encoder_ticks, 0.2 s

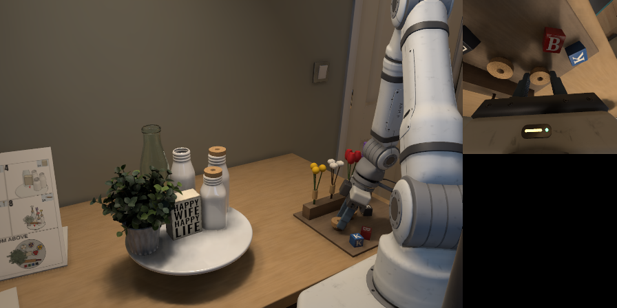R joints 41 31 137 65 22 -147, 381 -177 38, 24 24 -94, -69 73 0, 41. Torso joints 561. Base. Camera -209 559 591, 79 -49 -37, -53 -85 0
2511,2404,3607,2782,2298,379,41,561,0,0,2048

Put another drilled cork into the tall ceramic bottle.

2510,2372,3610,2722,2311,445,34,561,0,0,2048
